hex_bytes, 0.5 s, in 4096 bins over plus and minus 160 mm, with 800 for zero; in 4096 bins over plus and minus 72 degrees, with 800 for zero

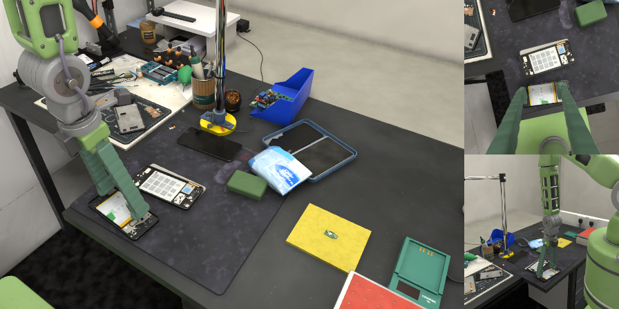R -224 590 517, 10 99 11, 80 -1 -61, 88. Camera 1387, 1 67 74, 100 -2 0

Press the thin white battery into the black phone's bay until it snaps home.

8078027F7806800802A3E
